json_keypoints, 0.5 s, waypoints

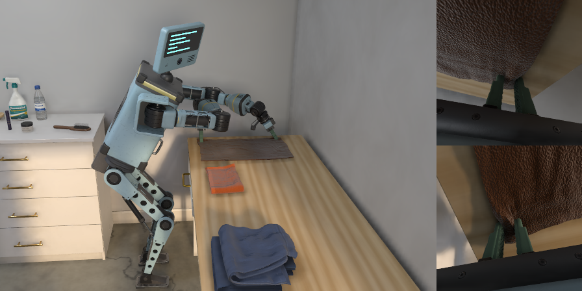R 312 118 834, 2 -6 -100, -1 -100 6, 18. L 753 117 837, 55 -5 -84, 1 100 -5, 18. Base. Camera 137 -2221 1772, 11 92 -38, 99 -11 1
{"right": {"points": [310.0, 125.3, 954.0, 312.3, 136.7, 833.0, 312.0, 98.9, 835.4]}, "left": {"points": [687.0, 123.1, 937.8, 752.8, 136.4, 836.5, 752.6, 98.4, 838.5]}, "base": [0.0, 0.0, 0.000]}

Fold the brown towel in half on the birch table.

{"right": {"points": [310.4, 121.9, 950.7, 312.3, 121.7, 830.1, 312.2, 97.7, 832.6]}, "left": {"points": [687.3, 117.8, 934.8, 752.7, 120.8, 833.6, 752.7, 97.5, 835.6]}, "base": [0.0, -0.2, 0.000]}
